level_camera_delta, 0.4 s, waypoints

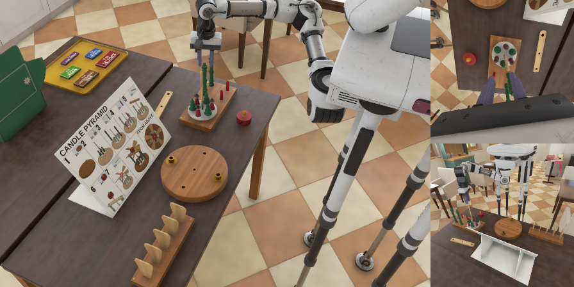R -35 869 1221, -2 100 -1, -100 -2 5, 32. Base. Camera 1146, 0 73 68, 100 0 0

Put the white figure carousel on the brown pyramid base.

R485508498500542497500 B500500500
